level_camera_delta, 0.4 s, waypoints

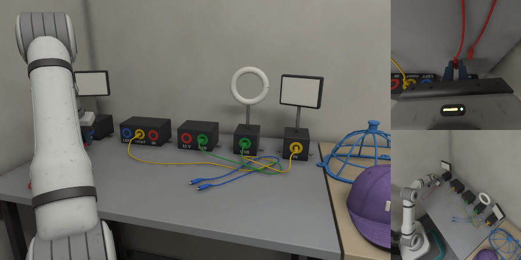R -396 373 997, 4 91 40, -99 0 12, 11. Base. Camera 417, -1 32 95, 100 2 0

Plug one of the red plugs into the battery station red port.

R580463484500500500489 B500500500
